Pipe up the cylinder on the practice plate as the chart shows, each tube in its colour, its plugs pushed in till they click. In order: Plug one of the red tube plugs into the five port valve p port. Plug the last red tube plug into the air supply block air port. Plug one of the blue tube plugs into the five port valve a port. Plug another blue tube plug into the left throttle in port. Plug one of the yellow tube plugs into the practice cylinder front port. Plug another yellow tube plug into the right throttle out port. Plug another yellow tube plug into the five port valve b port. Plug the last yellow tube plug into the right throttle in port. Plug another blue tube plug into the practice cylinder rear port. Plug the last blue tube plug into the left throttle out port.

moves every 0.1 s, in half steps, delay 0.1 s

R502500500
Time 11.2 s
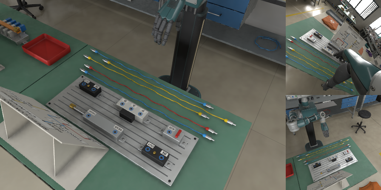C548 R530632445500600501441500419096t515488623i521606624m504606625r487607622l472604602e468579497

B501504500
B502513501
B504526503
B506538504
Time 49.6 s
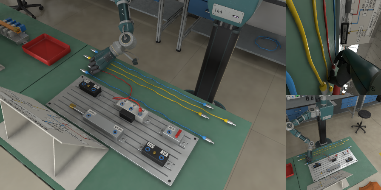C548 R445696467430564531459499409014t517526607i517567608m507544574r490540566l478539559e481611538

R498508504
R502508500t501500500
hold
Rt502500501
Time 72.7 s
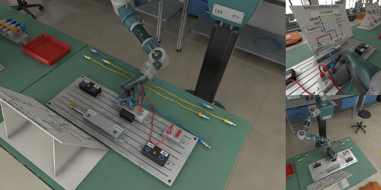C548 R493682396496576436400494499002t519534606i519558608m507545563r490543556l478542551e483625497

R504534502502500504500
R504540502502500502500
R504532502
hold
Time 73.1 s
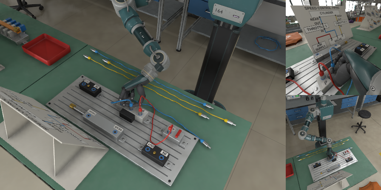C548 R493685396493576435400490499002t521534606i519558608m507545562r490543556l478542551e484627497

hold
hold
R502516502504500496500
R502506502504500494500
R502498502502500492500e496488504
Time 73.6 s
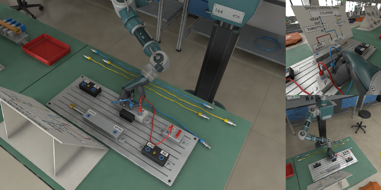C548 R493685397494576435400491498002t522534606i519558608m507545562r490543556l478542551e484628497

R502490500502500494500
R504488500500500496500
Rt500524484i505477484
Rt501526481i506475481
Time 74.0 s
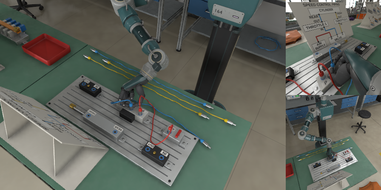C548 R493685397497577436400495498002t521534607i519558609m507545562r490543556l478542551e483626497

Rt501527481i506475480
hold
R502496500t500520488i504482486m500500503r500499502l501499501
R500498502t498505495i501496494m500499506r500499504l501499503
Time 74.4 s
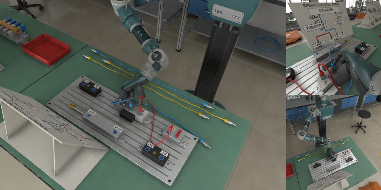C548 R493684396497577436400495498001t520535608i518558610m507545562r490543556l478542551e483626497

R502496506t497494499i499508498m500499510r500496507l501498504
R501494514t498491500i499510498m500499508r500498507l501498507
R503486528t499490501i499510500m500499504
R503478536t500495500i500504500m500500502r500501503
